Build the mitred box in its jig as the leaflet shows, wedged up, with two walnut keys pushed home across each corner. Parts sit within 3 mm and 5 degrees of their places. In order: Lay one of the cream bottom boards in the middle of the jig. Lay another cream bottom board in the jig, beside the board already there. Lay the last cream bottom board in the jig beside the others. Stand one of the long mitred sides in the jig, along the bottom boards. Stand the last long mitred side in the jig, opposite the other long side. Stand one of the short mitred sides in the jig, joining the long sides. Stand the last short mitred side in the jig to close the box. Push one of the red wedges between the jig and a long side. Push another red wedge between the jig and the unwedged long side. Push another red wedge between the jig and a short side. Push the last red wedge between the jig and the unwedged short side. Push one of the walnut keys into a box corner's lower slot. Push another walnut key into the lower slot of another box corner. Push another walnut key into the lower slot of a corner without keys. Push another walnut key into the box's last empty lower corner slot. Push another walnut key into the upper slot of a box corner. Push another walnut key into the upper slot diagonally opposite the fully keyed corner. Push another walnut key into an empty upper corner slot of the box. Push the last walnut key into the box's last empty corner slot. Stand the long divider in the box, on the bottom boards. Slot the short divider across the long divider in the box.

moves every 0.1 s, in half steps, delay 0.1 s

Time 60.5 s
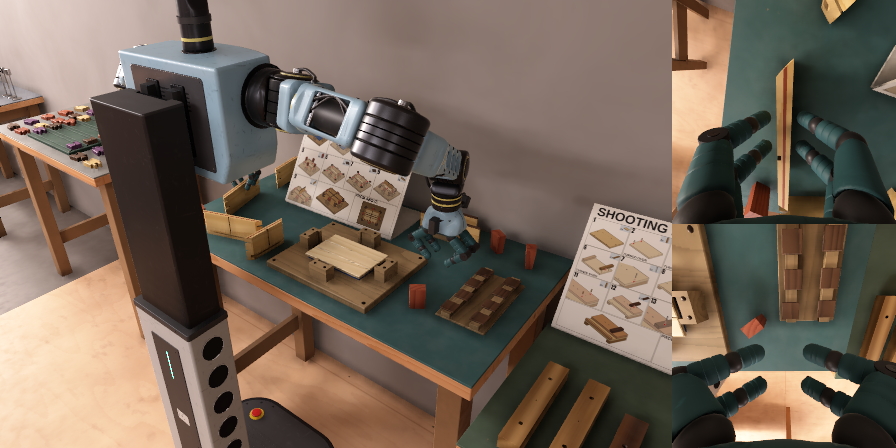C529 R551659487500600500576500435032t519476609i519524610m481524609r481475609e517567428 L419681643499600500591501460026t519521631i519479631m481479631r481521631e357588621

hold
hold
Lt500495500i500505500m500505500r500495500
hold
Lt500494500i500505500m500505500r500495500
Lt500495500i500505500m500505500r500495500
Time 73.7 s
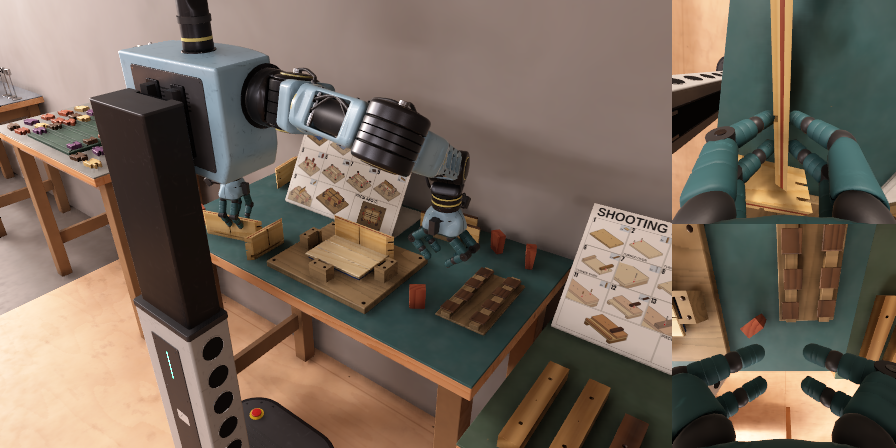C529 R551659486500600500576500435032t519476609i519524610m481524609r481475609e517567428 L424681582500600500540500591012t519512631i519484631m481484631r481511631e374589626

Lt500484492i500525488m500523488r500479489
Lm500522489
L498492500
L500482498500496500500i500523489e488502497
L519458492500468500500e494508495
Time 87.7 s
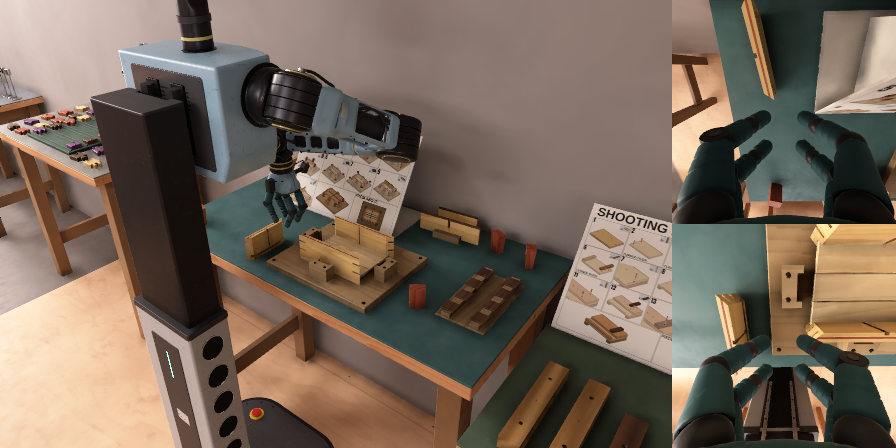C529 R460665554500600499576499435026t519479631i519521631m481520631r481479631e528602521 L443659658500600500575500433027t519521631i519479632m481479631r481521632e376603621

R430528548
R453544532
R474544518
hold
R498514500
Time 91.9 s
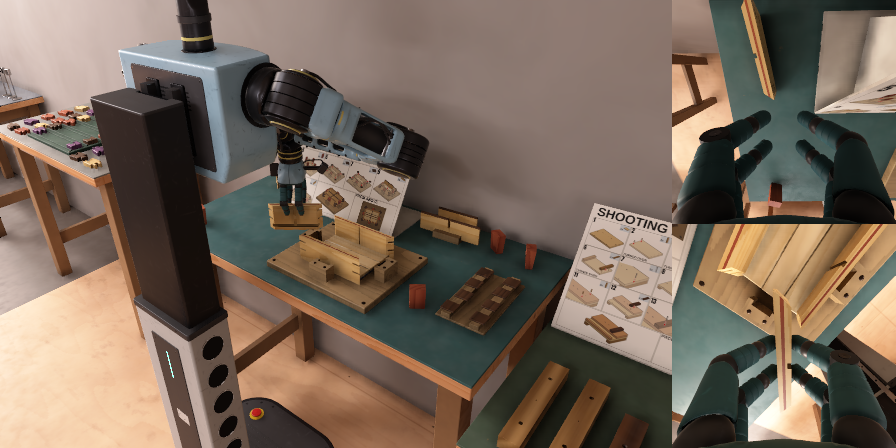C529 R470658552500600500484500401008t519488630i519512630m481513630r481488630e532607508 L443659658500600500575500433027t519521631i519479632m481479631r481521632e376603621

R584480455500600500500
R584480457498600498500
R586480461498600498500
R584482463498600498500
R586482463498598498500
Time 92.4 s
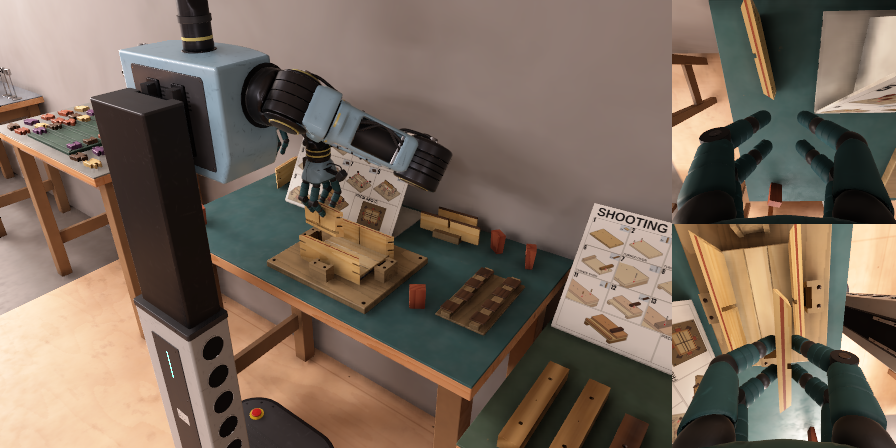C529 R487654544500600500423500436008t519488630i519512630m481513630r481488630e539603488 L443659658500600500575500433027t519521631i519479632m481479631r481521631e376603621

R584480463500598498500
R584480459500598500500e507446416
R582480457500600500500e505438416
R580480455500600500500
R578482453498598500500
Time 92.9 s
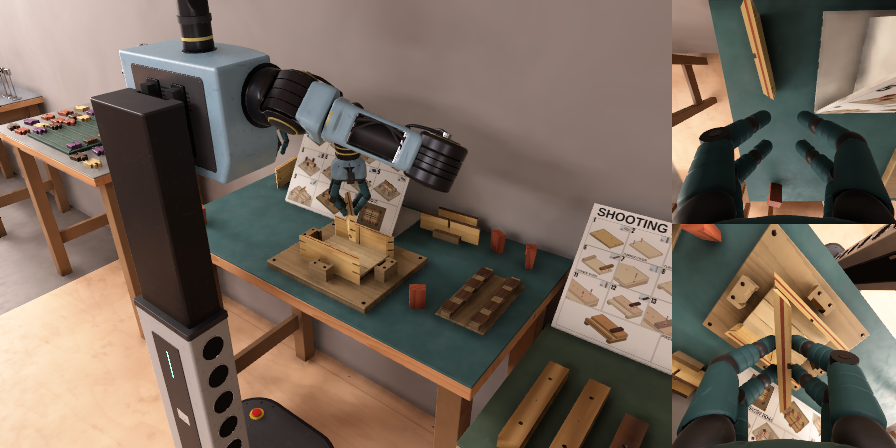C529 R505650536500600500400500502008t519488630i519512630m481513630r481488630e541594469 L443659658500600500575500433027t519521631i519479632m481479631r481521632e376603621

R576486454498596498500
R562514459498580498500
R539556467500556498500
R518590477500532500500
R505602486
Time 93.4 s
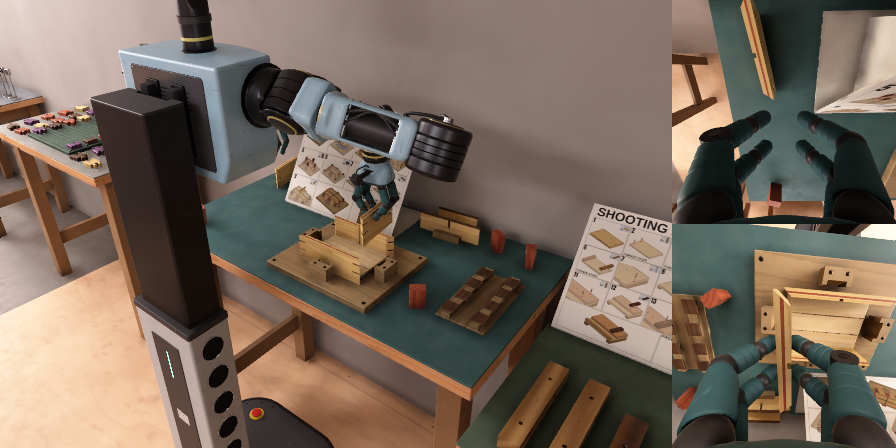C529 R519651528500600500420500560008t519488630i519512630m481513630r481488630e539584455 L443659658500600500575500433027t519521631i519479632m481479631r481521632e376603621

R499584492
R496552496
hold
hold
hold
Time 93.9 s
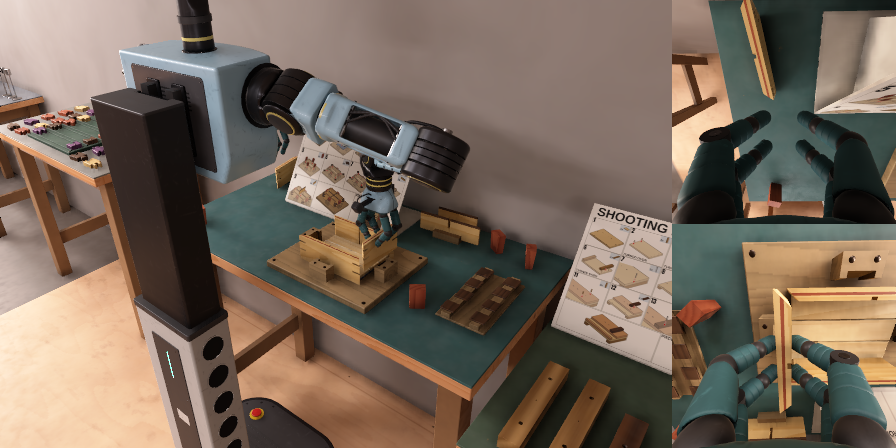C529 R520667526500600500424500565008t519488630i519512630m481513630r481488630e538588456 L444659658500600500575500433027t519521631i519479632m481479631r481521632e376603621

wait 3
R498498500
hold
R498498500
R498498500
hold
hold
R498502498502502500500
R498506498
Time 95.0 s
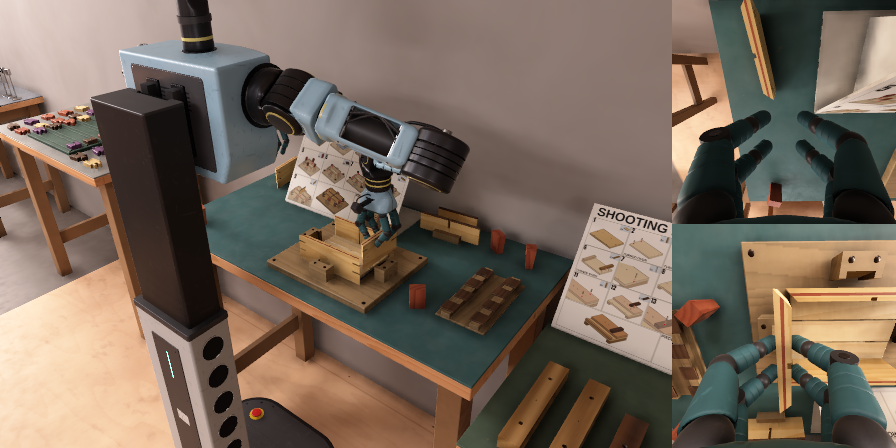C529 R520667527500600500424500565008t519488630i519512630m481513630r481488630e538588456 L443659658500600500575500433027t519521631i519479632m481479631r481521632e376603621

R498516498502502500500
R498528498
R498536498
R498540498
R498536500
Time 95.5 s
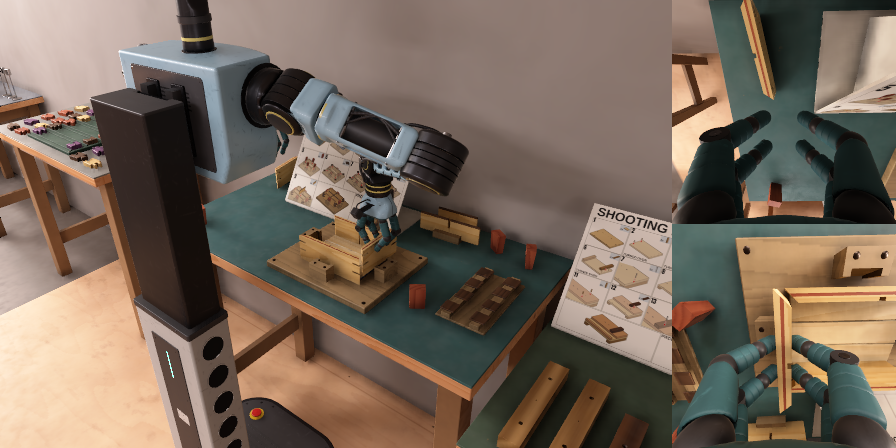C529 R519671527499600501425499566008t519488630i519512630m481513630r481488630e538590456 L443659658500600500575500433027t519521631i519479632m481479631r481521632e376603621

R498530500m500478488r500521490
R498522498
R498514498
R498508498
hold
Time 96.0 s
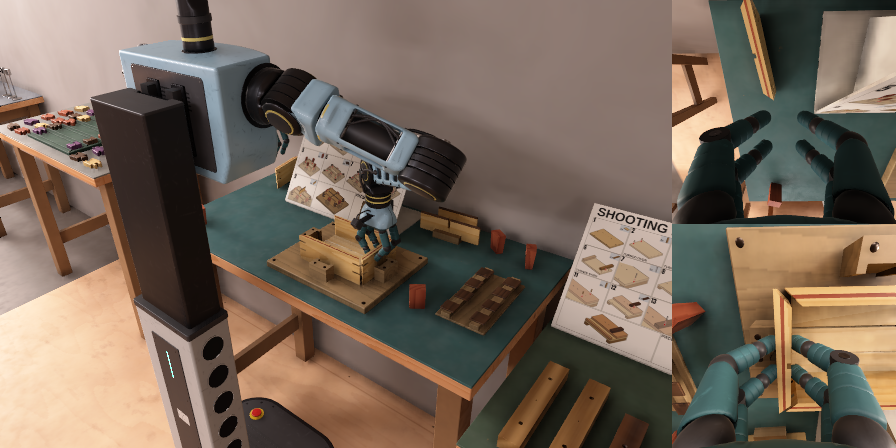C529 R519677527499600501425499566008t519488630i519512630m481512630r481488631e537593458 L444659658500600500575500433027t519521631i519479632m481479631r481521632e376603621

hold
R498500500
R498498500
R496498502502500502500
R494498503504500502500
R494498503506500505500
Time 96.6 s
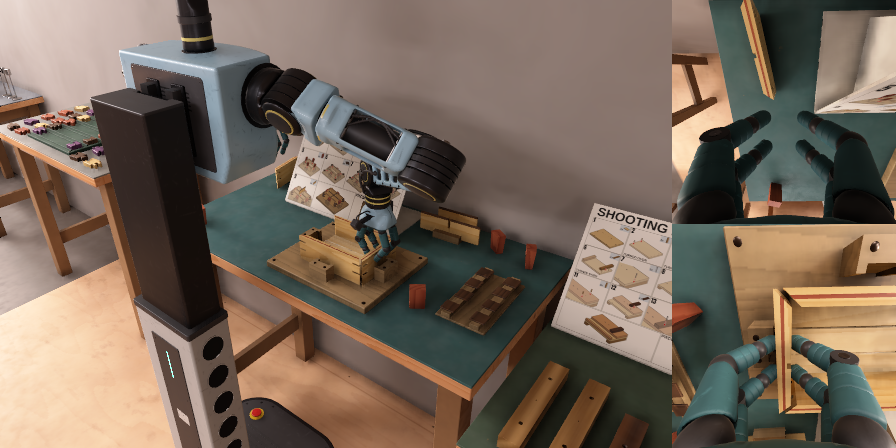C529 R519677527499600501425498566008t519488630i519512630m481512630r481488631e537593458 L444659658500600500575500433027t519521631i519479632m481479631r481521632e376603621

R494498503505500506500
R492498503505500506500
R492498503
R494498501504500504500
hold
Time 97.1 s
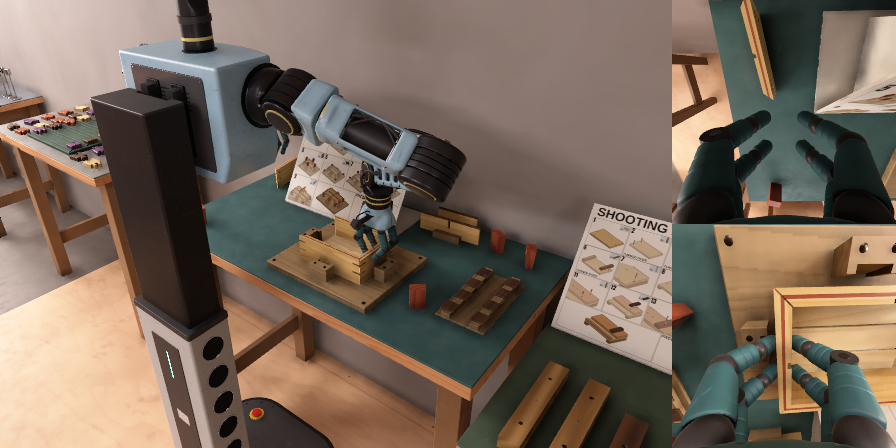C529 R518677528496600504425494566008t519488630i519512630m481512630r481488631e537592457 L444659658500600500575500433027t519521631i519479632m481479631r481521632e376603621

hold
hold
hold
R498500500500500498500t500506498i500489496m500489495r500511496 L501504514500496500500
R498500500498500498500t500501500i500501500m500501500r500501500 L504510528500492500500
Rt500498500i500502500m500502500r500498500 L507514539500488500500
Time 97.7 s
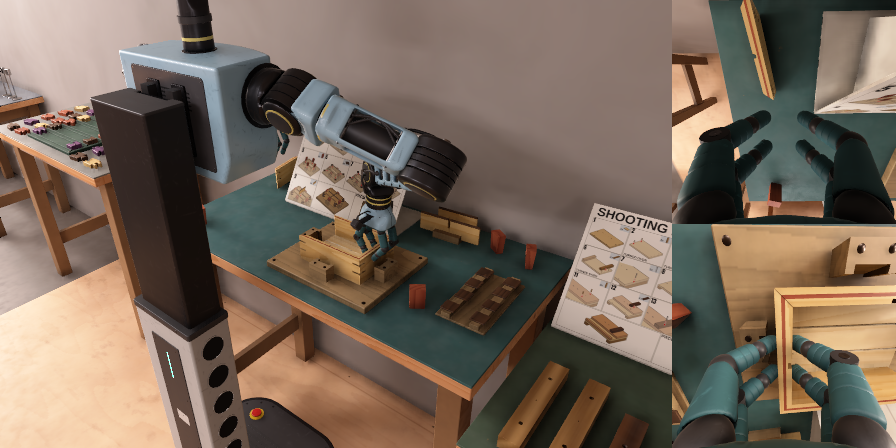C529 R518677528495600505425493566009t519487630i519512631m481512630r481488631e537592457 L444659658500600500575500434027t519521631i519479632m481479631r481521632e376603621

R498496500496500496500t500496500i500504500m500504500r500496500 L506516543500488500500
R498488500495500494500t500493500i500506500m500505500r500492500 L506516541502488500500
R500472498495500492500t500493500i500506500m500505500r500493500 L507516539502488500500
R507434491497496494500t500496501 L505518535502488500500
R518398481496488496500r500498500 L505518533502490500500
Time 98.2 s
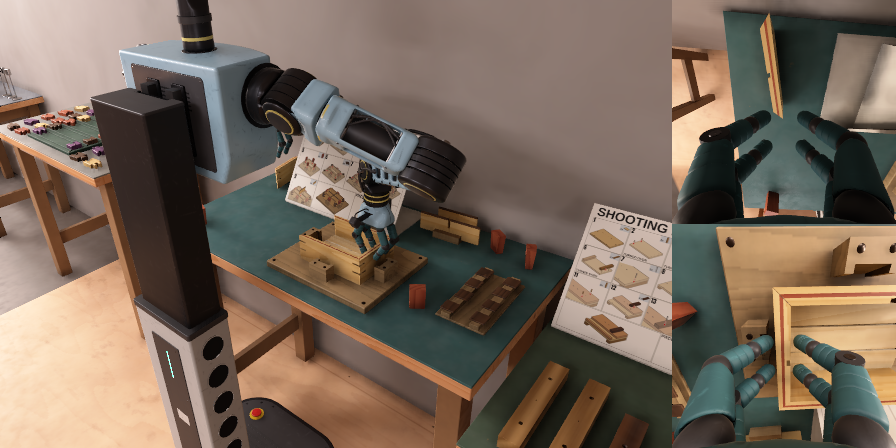C529 R518675528498600502425497566022t519480630i519519631m481518631r481481631e537593458 L445663667500600499580500440027t519521631i519479632m481479631r481521632e383603622

R540386461498474498500 L503518530502490500500
R563398441498460500500m500501500 L506518527502490498500
R587438421498452500500 L504518522
R605474407498448500500 L503520514502494500500
R615500400498448500500 L501522510
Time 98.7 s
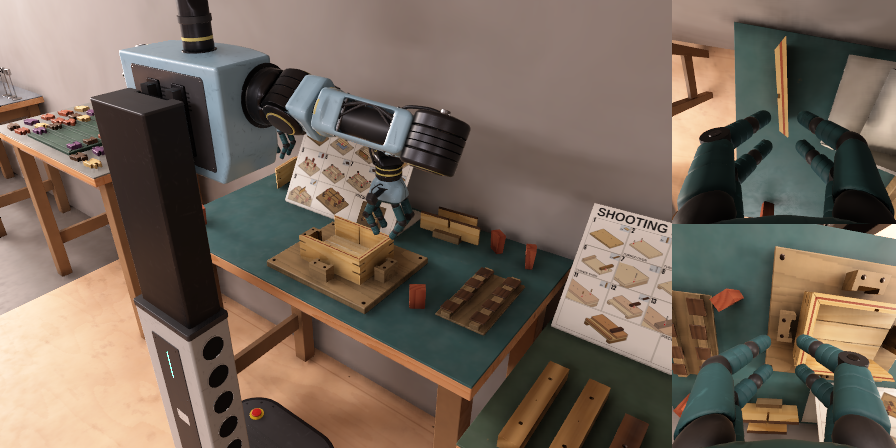C529 R527657520500600501414500551026t519479631i519521631m481521631r481479631e536576448 L447667673500600500584500446027t519521631i519479632m481479631r481521632e390603622

R620512394500448500500 L502524504
R620516394500448498500e467452467 L500526502
R615514400500450498500 L498524500
R581508427498462498500 L498516500
R544504458 L496508500
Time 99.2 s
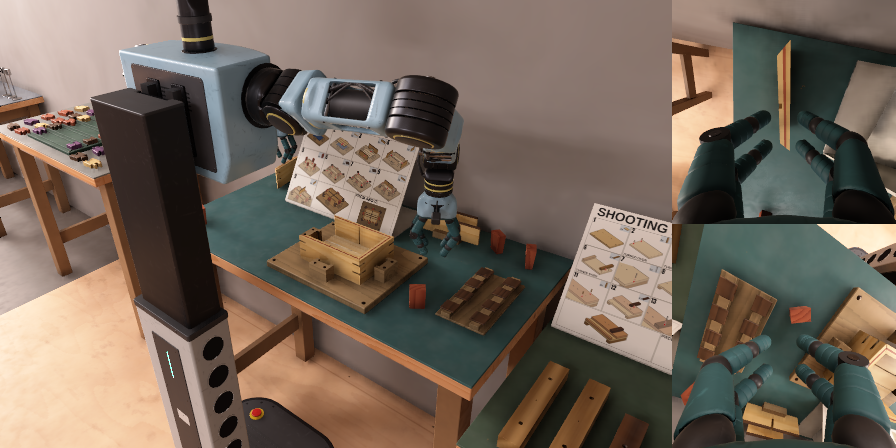C529 R551658499499600501401499516026t519479631i519521631m481521631r481479631e528562439 L447672675500600500585500448027t519521631i519479632m481479631r481521632e393604622

hold
hold
R496498500500500498500
hold
hold
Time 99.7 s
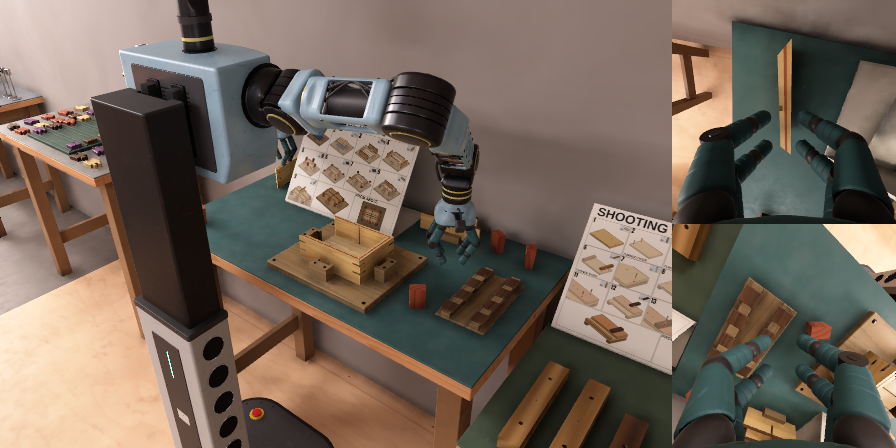C529 R557659494500600500400500507026t519479631i519521631m481521631r481479631e527561438 L447673675499600500585501447027t519521631i519479632m481479631r481521632e394605621

hold
hold
L498504496500498498500
L499510494500496498500
L499522494
L498532496500496500500
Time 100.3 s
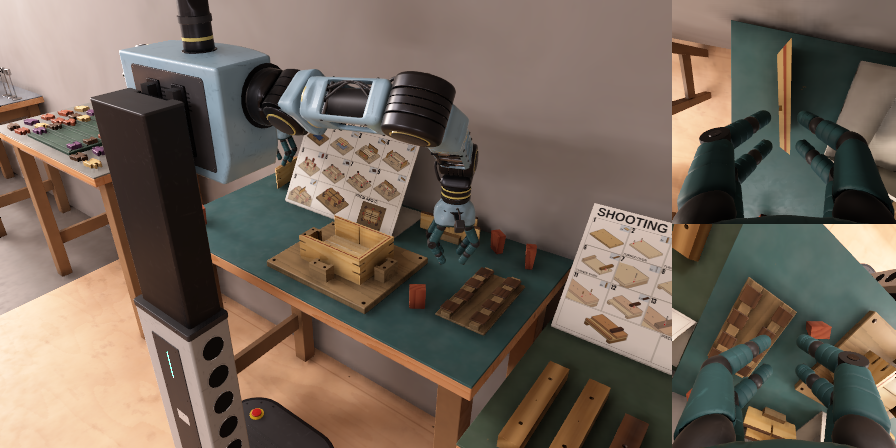C529 R557659494500600500400500507026t519479631i519521631m481521631r481479631e527561438 L447674675500600500586500448027t519521631i519479632m481479631r481521632e393605621

L498540498
L498540498
L498528498500500500500
L498514498
hold
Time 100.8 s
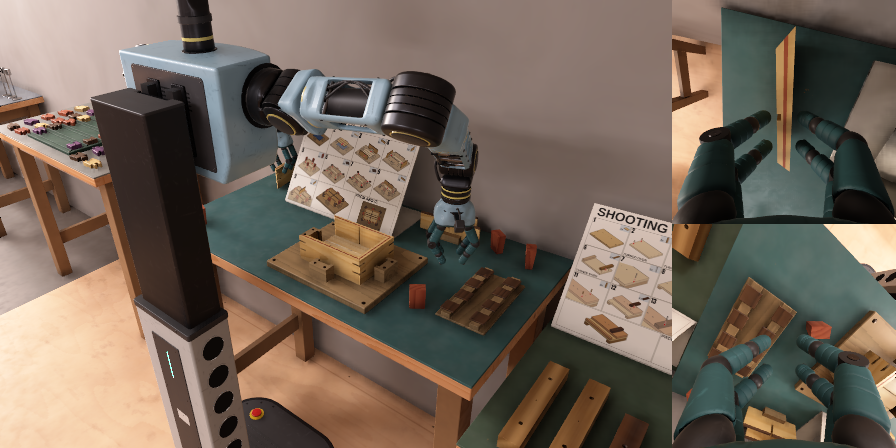C529 R557659494500600500400500507026t519479631i519521631m481521631r481479631e527561438 L447681674500600500586500450027t519521631i519479632m481479631r481521632e396607620

hold
hold
Lt500495500i500506500m500505500r500494500
hold
Lt500495500i500506500m500505500r500494500
Lt500495500i500506500m500505500r500494500
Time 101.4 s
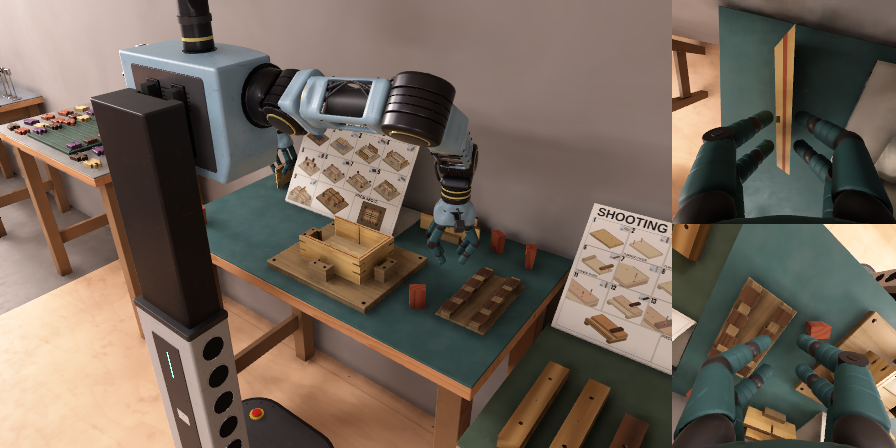C529 R557659494500600500400500507026t519479631i519521631m481521631r481479631e527561438 L447682674500600500586500450019t519518631i519482632m481482631r481518632e397607620

Lt500495500i500506500m500505500r500494500
Lt500495500i500506500m500505500r500494500
Lt500498500i500504499m500501500r500497499
Lt500494497i500512495m500510496r500489495
Lt500488494i500520490m500518491r500481490
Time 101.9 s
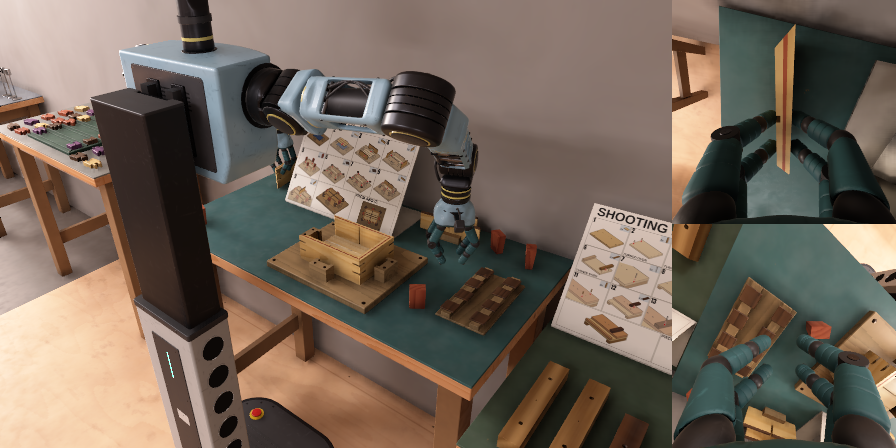C529 R557659494500600500400500507026t519479631i519521631m481521631r481479631e527561438 L447682674500600500586500450011t519513632i519486633m481486632r481513632e397607620

Lt500485492i500525486m500523488r500477487
L498494500t500486493i500524487r500478488
L498486498
L480476480i500523488e453496506
L447468443
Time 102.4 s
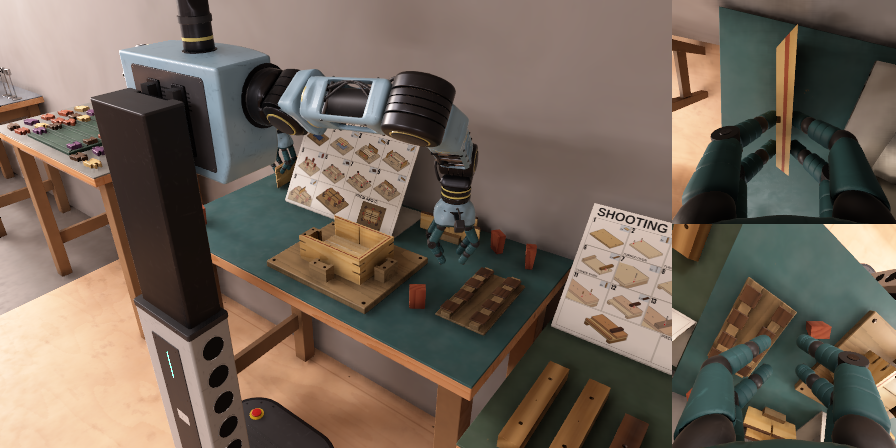C529 R557659494500600500400500507026t519479631i519521631m481521631r481479631e527561438 L447681674500600500586500450008t519512630i519488631m481487631r481511631e395607620

L416460406
L396454380
R496498498 L397452373498506500500
L415456374496516500500
L448464383496534502500
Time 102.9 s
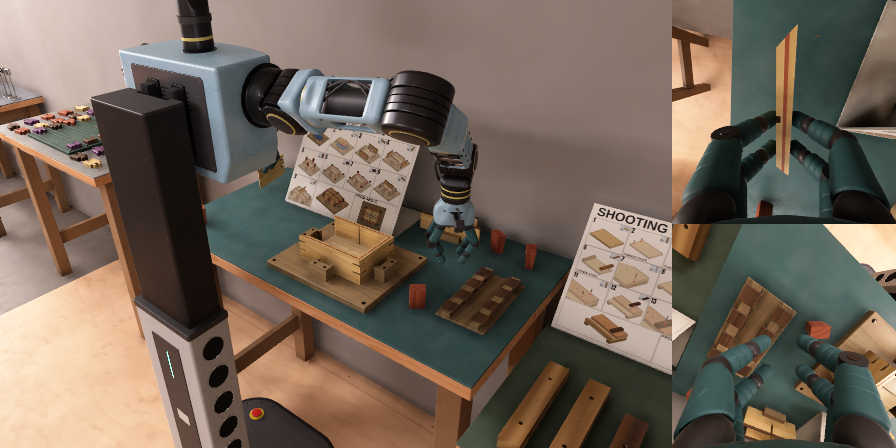C529 R557659494500600500400500507026t519479631i519521631m481521631r481479631e527561438 L432673658500600502586501449008t519512630i519488631m481487631r481511631e367605618

L493474393496558502500
L529482402496580502500e500492504
L552488406496594502500
L560488409498600502500
L564488409498602500500
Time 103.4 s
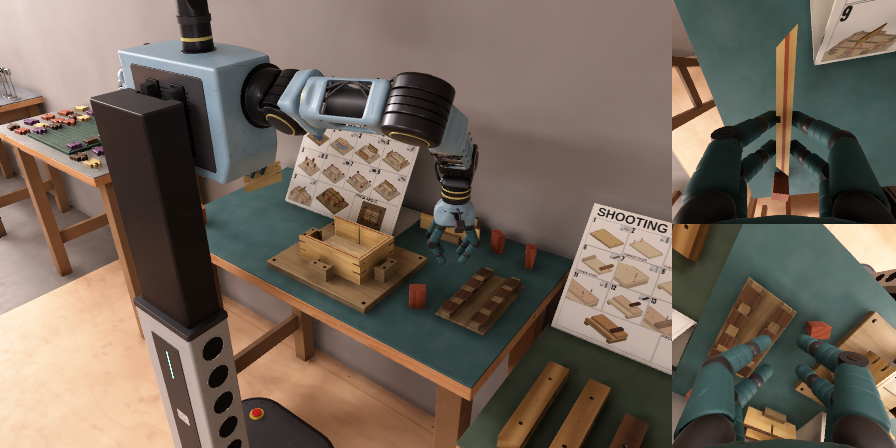C529 R557659494500600500400500507026t519479631i519521631m481521631r481479631e528561438 L431668636500600501559501419008t519512630i519488631m481487631r481511631e358600616

L564488411498602500500
L564488413498602500500
L564488413498602500500
L566488413498602498500
L564488411498602498500
